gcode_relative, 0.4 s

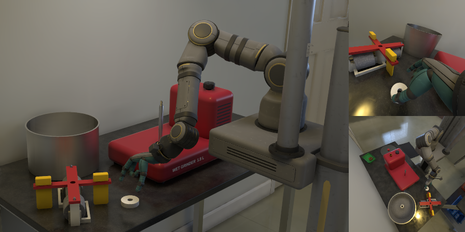R 313 355 65, 5 49 -87, 100 -10 0, 47, tips 12 -1 104, 13 80 105, 5 37 62. Base. Camera -679 1227 731, 65 -69 -33, -72 -70 4

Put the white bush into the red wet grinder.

G91 G1 X-3.3 Y-3.1 Z-31.1 A0.0 B0.0 C0.0 S47.3
